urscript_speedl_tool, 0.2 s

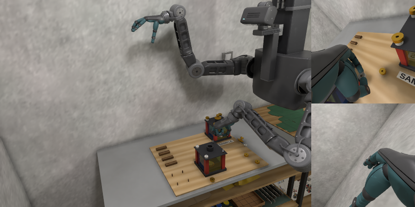R -77 121 1204, -58 80 -13, -78 -59 -19, 96, tips 15 -12 123, 21 106 124, 4 106 125, -13 107 122. L 304 713 1085, -1 100 0, 98 1 -20, 4, tips 18 -32 106, 18 -60 108, 7 -44 65, -10 -41 59. Base. Camera 830, -4 39 92, 99 10 0

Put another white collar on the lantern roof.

speedl(in_tool([0.000, 0.000, 0.000, 0.00, 0.00, 0.00]), a=5) # right
rq_move(0) # right
set_thumb([0.000, 0.000, 0.000]) # right
set_index([0.000, 0.000, 0.000]) # right
set_middle([0.000, 0.000, 0.000]) # right
set_ring([0.000, 0.000, 0.000]) # right
speedl(in_tool([-0.139, -0.102, -0.142, 0.00, 0.02, -0.52]), a=5) # left
rq_move(255) # left
set_thumb([0.000, 0.000, 0.000]) # left
set_index([0.000, 0.000, 0.000]) # left
set_middle([0.000, 0.000, 0.000]) # left
set_ring([0.000, 0.000, 0.000]) # left
set_base([0.000, 0.000, 0.00])
